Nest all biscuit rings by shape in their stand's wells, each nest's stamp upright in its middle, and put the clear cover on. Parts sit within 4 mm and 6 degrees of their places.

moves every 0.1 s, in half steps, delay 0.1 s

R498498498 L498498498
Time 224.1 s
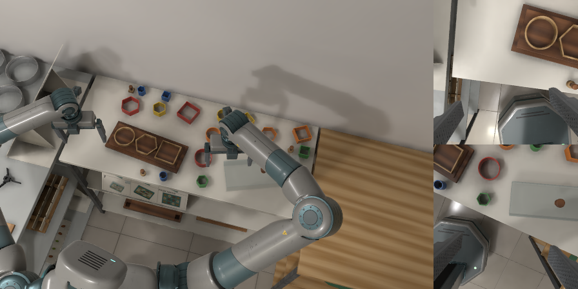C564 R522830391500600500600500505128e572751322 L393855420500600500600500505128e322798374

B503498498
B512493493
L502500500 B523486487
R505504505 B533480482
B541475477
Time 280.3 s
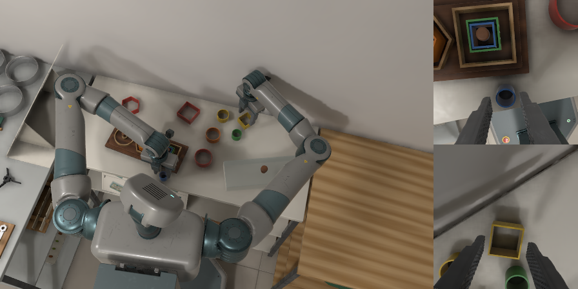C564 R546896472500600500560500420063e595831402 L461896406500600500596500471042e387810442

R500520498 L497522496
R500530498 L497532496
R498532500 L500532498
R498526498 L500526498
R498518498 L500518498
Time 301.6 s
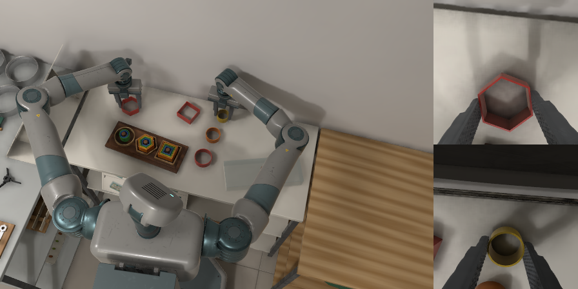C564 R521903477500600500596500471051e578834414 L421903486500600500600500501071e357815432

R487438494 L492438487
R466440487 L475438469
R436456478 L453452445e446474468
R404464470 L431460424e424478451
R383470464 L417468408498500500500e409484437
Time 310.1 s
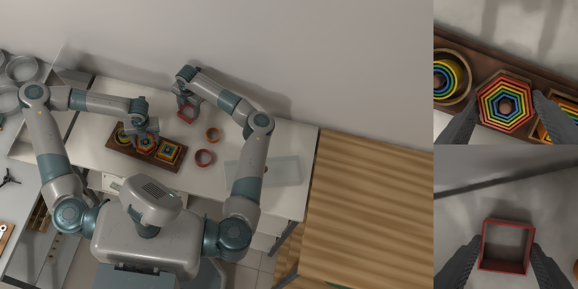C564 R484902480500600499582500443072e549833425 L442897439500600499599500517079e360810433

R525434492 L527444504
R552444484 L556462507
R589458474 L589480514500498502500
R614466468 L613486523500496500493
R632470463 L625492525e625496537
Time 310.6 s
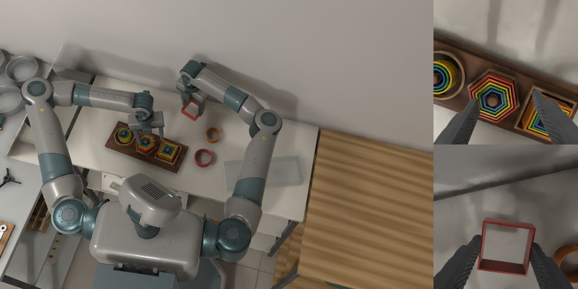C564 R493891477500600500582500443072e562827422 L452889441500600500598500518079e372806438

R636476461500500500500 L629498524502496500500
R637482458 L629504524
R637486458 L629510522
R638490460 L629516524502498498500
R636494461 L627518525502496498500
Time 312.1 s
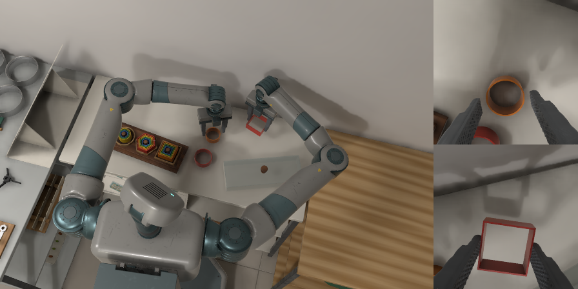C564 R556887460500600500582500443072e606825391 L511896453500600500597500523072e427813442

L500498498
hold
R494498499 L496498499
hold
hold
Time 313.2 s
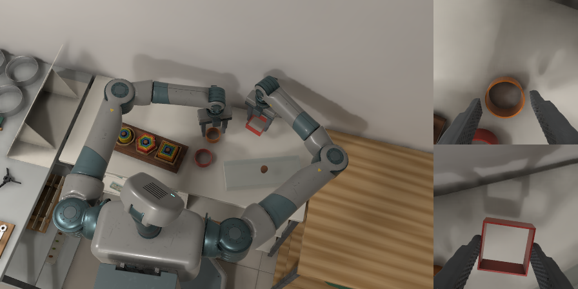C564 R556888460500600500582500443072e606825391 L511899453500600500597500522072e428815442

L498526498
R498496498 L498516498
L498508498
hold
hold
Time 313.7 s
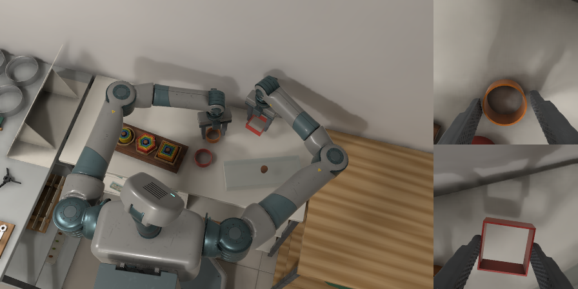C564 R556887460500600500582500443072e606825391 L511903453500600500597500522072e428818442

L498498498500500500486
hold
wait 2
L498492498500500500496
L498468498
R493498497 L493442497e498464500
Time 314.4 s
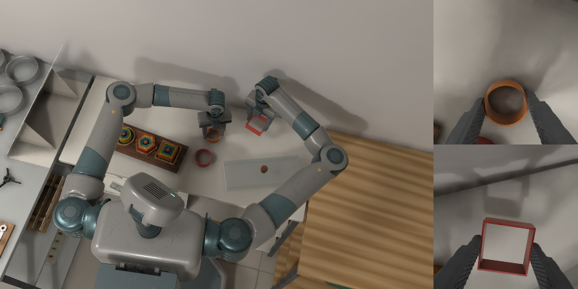C564 R556887460500600500582500443072e606825392 L511903453500600500597500522061e428817442

R472494490500498500500 L473438496
R444492480500496500500 L448446494
R411488471500492500500 L416458493
R387486463500490500500 L392464493
R374486459500490500500 L375468491e386474506
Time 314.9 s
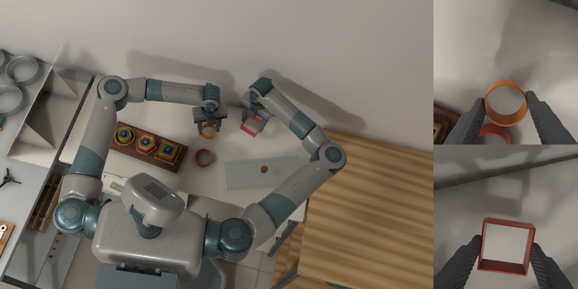C564 R546887457500600500584500445072e602825396 L501892453500600500597500522061e415809443

R372486455500490500500 L371472490e376474499
R372488455498490500500 L369476488
R370490456498490500500 L369480488
R370492456498490500500 L367482488
R370496456500490500500 L367484488
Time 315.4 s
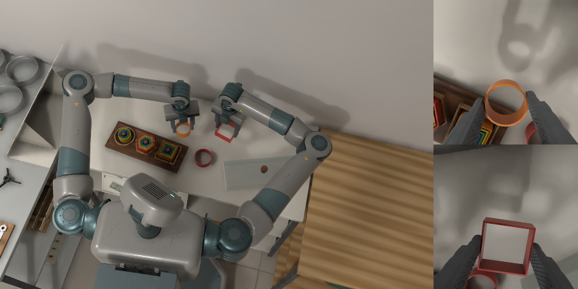C564 R519884448500600500588500452072e590826407 L474886451500600500597499522061e387805441

R370498456500490502500 L367486488e380488468
R370498456500490502500 L367488490
R369500454500490502500 L369492490
R372502455500490500500 L369500488
R372506455500490500500 L369504488
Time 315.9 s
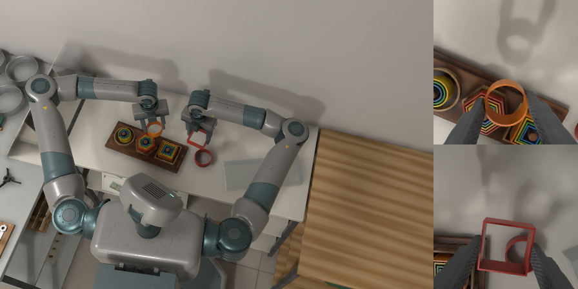C564 R490884439500600500591500459072e569827419 L445884449500600500597500522061e360804433

R374506457500490500500 L371508490
R389506461500490502500 L387508489e406510442
R410504467500492502500 L410506492
R444502478 L444502494
hold
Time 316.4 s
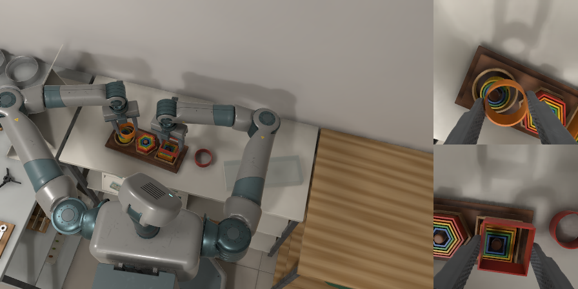C564 R466886431500600500594500465072e549828426 L420886447501600500597499522061e340806421

hold
L502498498
hold
hold
hold
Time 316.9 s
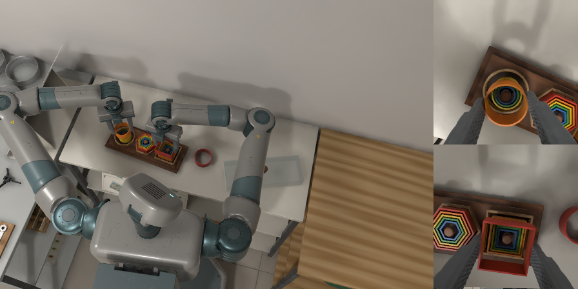C564 R464886430500600500594500465072e548828426 L419886447500600500597500522061e339806420

hold
R506500497 L504498497
hold
hold
R502498498
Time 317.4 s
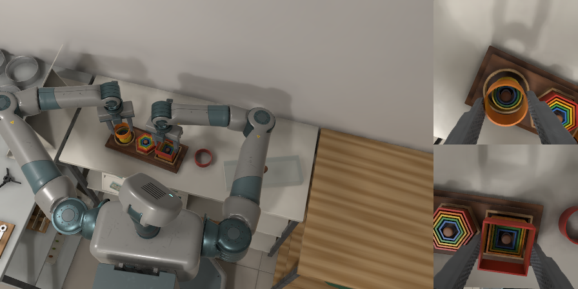C564 R465886430500600500594500465072e549828426 L419886447500600500597500522061e339806420

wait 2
R502510500 L504508497
R504524499 L504522497
R504548499 L504546497
R502562500 L504562497
R502554498 L502554498
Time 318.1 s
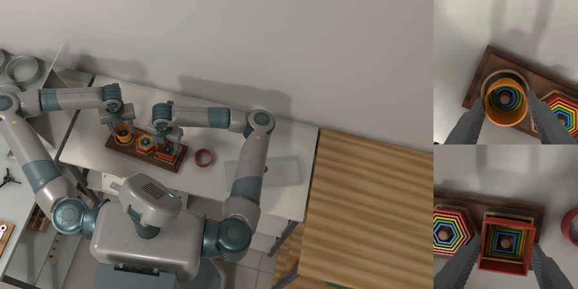C564 R465893430500600500594500465072e549833425 L419893447500600500597500522061e340810421

R502536498 L502536498
hold
R502504498500500500510 L502504498500500500510
R502500498500500500508 L502500498500500500508
hold
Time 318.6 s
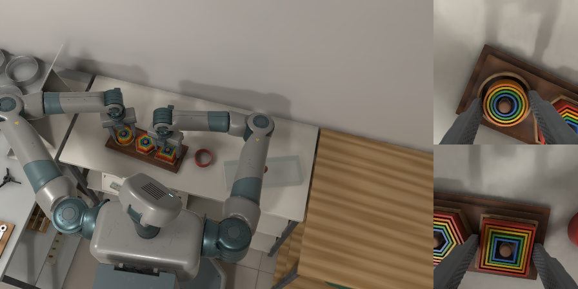C564 R465898430500600500594500465080e549836425 L419898447500600500597500522069e340812422

hold
R502494498 L502492498
R502470498 L502468498
R506446497 L506444497e506468501
R529446489 L527446492
R558462481 L556464483
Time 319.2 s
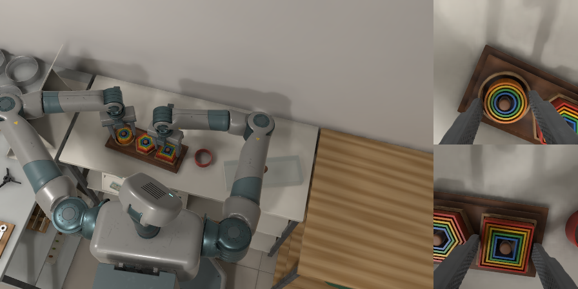C564 R465892431500600500594500465080e550832425 L420892447500600500597500523069e341808422

R593480473 L591482476
R618486467 L617486472500500500513
R632490463 L630488466e617488563
R636492461 L634488463
R635496459e629490429 L634492463
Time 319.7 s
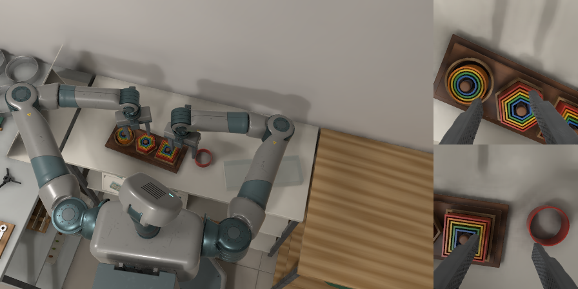C564 R487888425499600500594501465080e574830417 L441889442500600500597500522069e361806433

R635500459 L634494463
R636504461 L634498463
R636506461 L634500465
R636510461 L634504465e636500525
R632512461 L632510463e638504517
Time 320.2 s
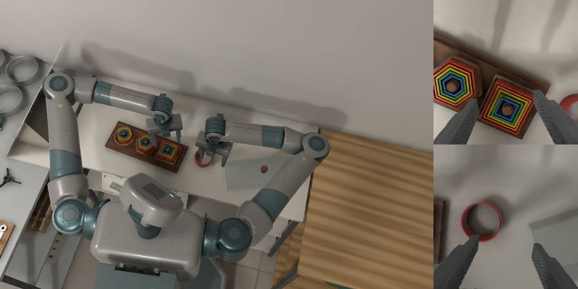C564 R516889417499600500594501465080e602829396 L470888435500600500597500523082e390805442

R616512464 L628522464
R593510471 L622532467
R556504483 L607536471
R525500492 L585532477
L550520484
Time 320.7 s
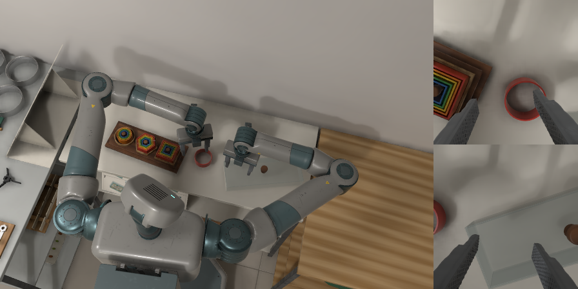C564 R537892411499600500594501465080e616829378 L496894428499600499597501523082e416810443

L523510492
hold
L500498498
hold
hold
hold
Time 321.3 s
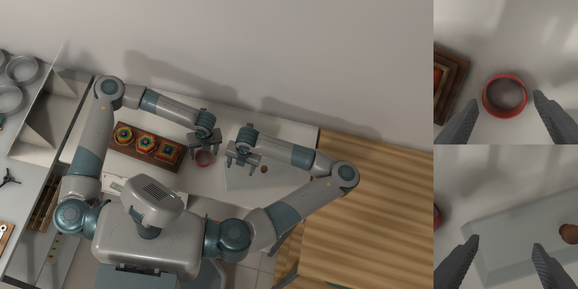C564 R538891411500600500594500465080e616829378 L501896427500600500597500523082e419811443

hold
R496498499 L494498499
hold
R496498499
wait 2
L498510498
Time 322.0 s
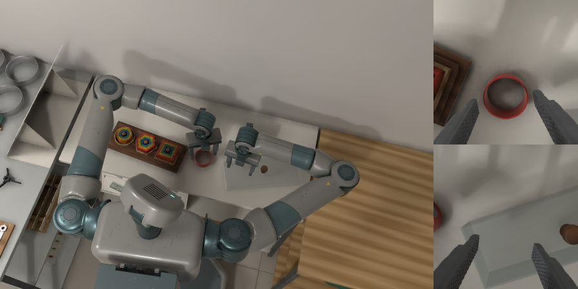C564 R537891411500600500594500465080e615829379 L501896427500600500597500522082e419811443

L498522498
L498532498
L500532498
L500526498
L500516498
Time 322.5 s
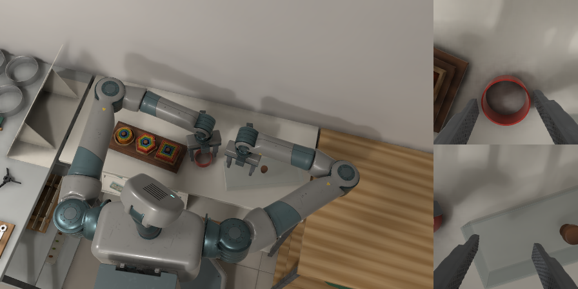C564 R537892411500600500594500465080e615829379 L501902427500600500597500523082e419815443

R498498498 L498508498
hold
hold
L498500498500500500486
hold
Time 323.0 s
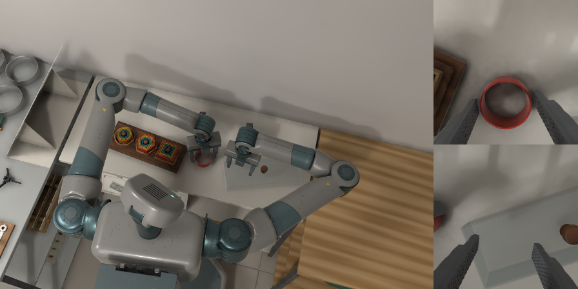C564 R537892411500600500594500465080e615829379 L501903427500600500597500523078e419816443

hold
hold
R500494498500500500462 L498494498
R516478500500498500500e512478484 L498470498500500500496
R540460500500496500500e523466464 L494444499
R577456498500494500500 L474436504
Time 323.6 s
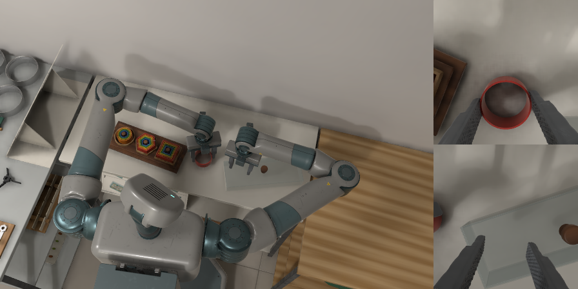C564 R539890411500600500594500466041e617826376 L501901427500600500597500523071e419813443

R603468498500494500500 L449442510
R607484498500494500500 L418444519
R593496500500494498500 L395442525e392456499
R559500499 L379448529
R528500500502498498500 L371460530
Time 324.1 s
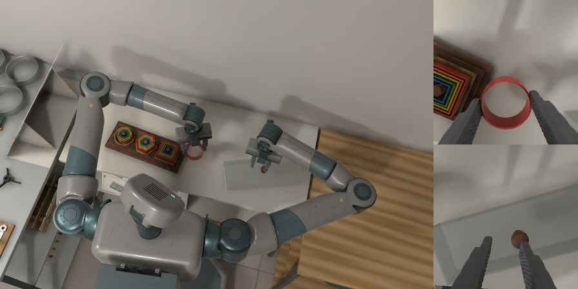C564 R559885411499600499595501470042e626823358 L487888431501600500597499522071e400804443

L365476529
L363486531
L363494531
L363498531e373504461
L363502531e371504453
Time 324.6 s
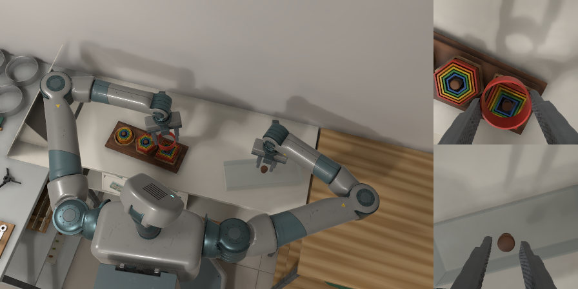C564 R561885411500600500596500471042e626823357 L455884438501600500597499522071e371804437

L363504531e376504446
L361508532
L365508531
L381508527
L404508521
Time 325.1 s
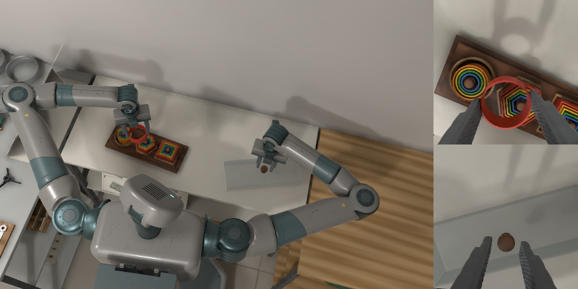C564 R561885411500600500596500471042e626823357 L429885445501600499597499522071e345806424

L439506513
L471502507
hold
hold
hold
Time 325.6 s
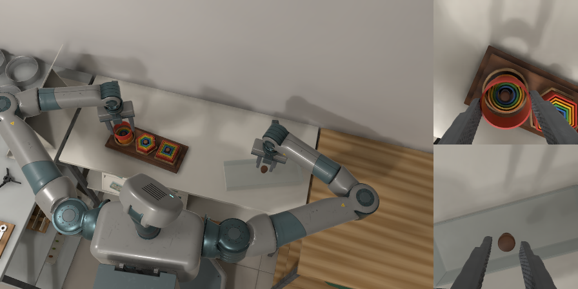C564 R561885411500600500596500471042e626823357 L419886447500600500597500522071e339807420

hold
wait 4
R500506498 L501510496
R500516498 L501524496
R499528496 L499546496e507518507
R499534496 L500560498
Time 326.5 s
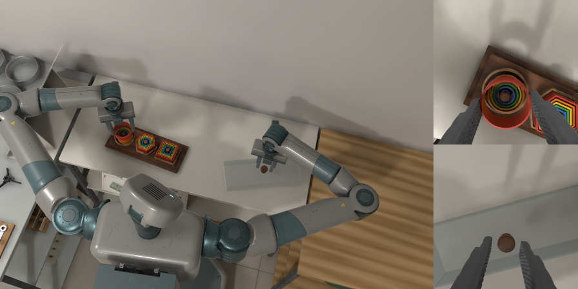C564 R561887411500600500596500471042e626824356 L419889447500600499597500523071e340809421

R500530498 L500554500
R500520498 L500536498
R500510498 L500516498502500500500
hold
hold
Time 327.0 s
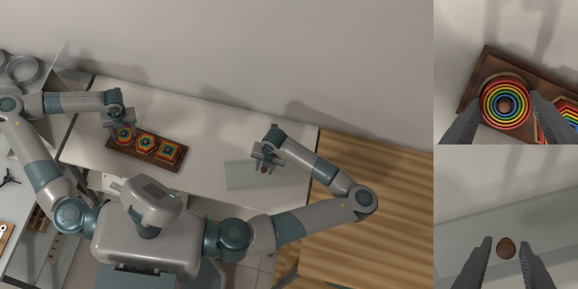C564 R561892411500600500596500471042e626826356 L419898447500600500597500522071e340812421

hold
R498498498500500500479 L498502498500500500510
L498502498500500500508
R498498498
hold
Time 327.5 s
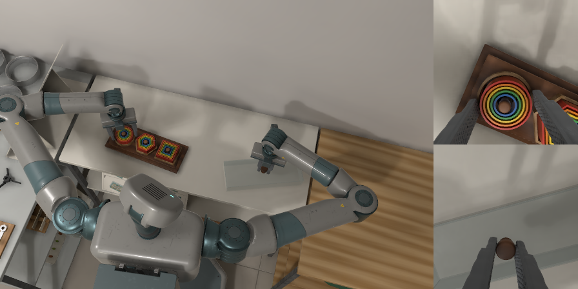C564 R561893411500600500596500471027e626826356 L419898447500600500597500522079e340812421

R498494498 L500492498
R500468498500500500490 L500468498
R496442501 L496444499
R474434504500502500500 L473444498
R445444511500506500500 L445462496
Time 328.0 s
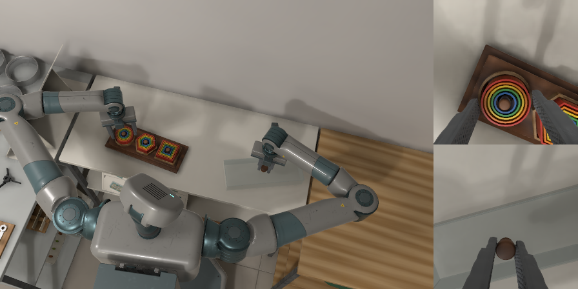C564 R561887411500600500596500471027e626823357 L419892447500600500597500522079e339809420

R412456518500508500500e460486595 L410482496
R385460526500512500500e442486622 L388490495
R369464529500514500500e428486635 L374494495
R365468529500514500500e418492636 L367500492
R365470529500514500500e405488632 L368506494e429510410
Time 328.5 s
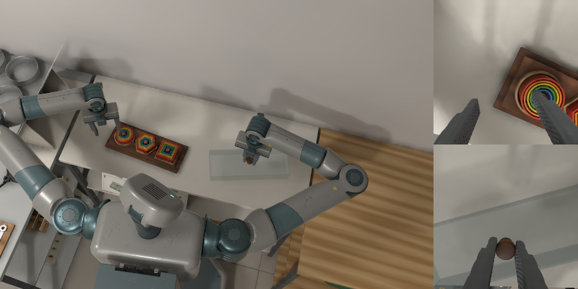C564 R540878416500600500593500463027e614821382 L398889447500600500597500522079e322810404

R365474529500514500500e396488627 L373512491
R363474529500514502500e391482618 L390510495
R363480529502516502500 L410512494
R365486529502516502500 L443508497
R365492529500514502500
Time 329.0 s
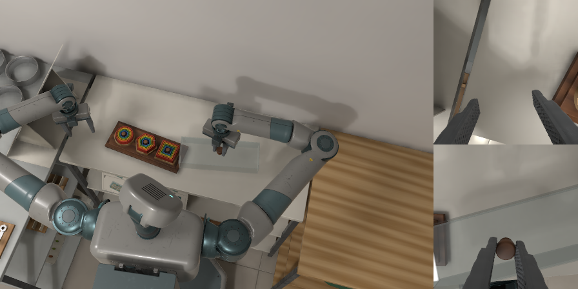C564 R511874423501600500588499452027e590818407 L374891446501600500597499522079e311813388

R365496529500514502500 L494498499
R365498529500514502500
R365500529502514502500
R363500529502516502500
R363502529502516502500
